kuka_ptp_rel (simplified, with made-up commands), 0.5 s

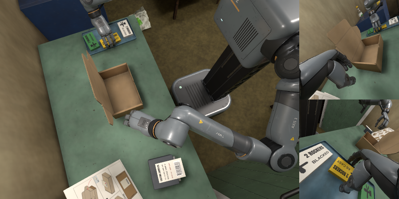R joints 38 48 -21 60 91 -96 -94, 576 -370 830, 0 1 -100, -14 99 0, 74, tips 17 2 124, 28 91 125, 6 93 124, -17 91 121. L joints 26 57 -25 117 65 -58 1, 583 161 965, 12 -13 -98, -69 70 -18, 30, tips 17 -24 124, 26 -70 125, 6 -70 125, -15 -70 121. Torso joints 652. Base. Camera 579 294 1657, -10 -28 -96, -93 37 -1

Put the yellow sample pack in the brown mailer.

R: PTP_REL {A1 1.88, A2 -0.52, A3 -0.42, A4 -5.16, A5 -0.60, A6 -0.45, A7 -3.50}
R: GRIP(73.0)
L: PTP_REL {A1 -0.19, A2 0.14, A3 0.17, A4 0.19, A5 0.08, A6 0.05, A7 -0.01}
L: GRIP(30.3)
